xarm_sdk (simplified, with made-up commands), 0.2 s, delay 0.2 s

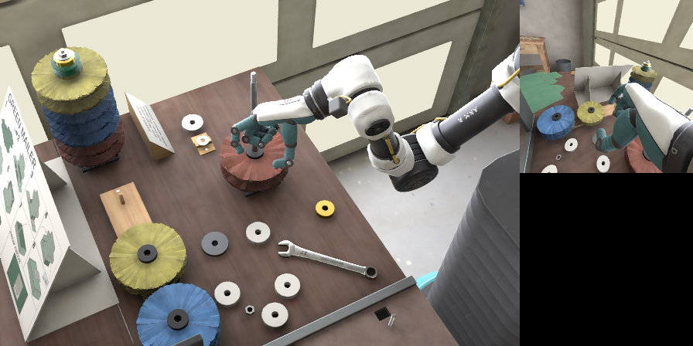R 553 -288 304, 51 26 -82, 72 -65 24, 36, tips 15 12 112, 15 82 113, 6 44 74, -10 40 66, -21 39 59. Base. Camera 853 365 1242, -25 -54 -81, -90 43 0
arm.set_servo_cartesian([552.9, -287.5, 303.8, 163.5, -31.4, 56.7])
arm.set_gripper_position(315)
arm.move_thumb(15.2, 12.2, 111.8)
arm.move_index(15.0, 81.9, 112.6)
arm.move_middle(6.4, 43.6, 73.9)
arm.move_ring(-9.8, 40.3, 66.0)
arm.move_little(-21.1, 39.5, 59.4)
base.move(0.0, 0.0, 0.0)

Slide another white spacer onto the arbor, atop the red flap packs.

arm.set_servo_cartesian([551.5, -287.7, 294.4, 163.3, -31.4, 56.8])
arm.set_gripper_position(314)
arm.move_thumb(15.1, 12.1, 111.8)
arm.move_index(15.1, 81.9, 112.6)
arm.move_middle(6.4, 43.6, 73.7)
arm.move_ring(-9.9, 40.4, 66.2)
arm.move_little(-20.8, 39.5, 59.4)
base.move(0.0, -0.2, 0.0)
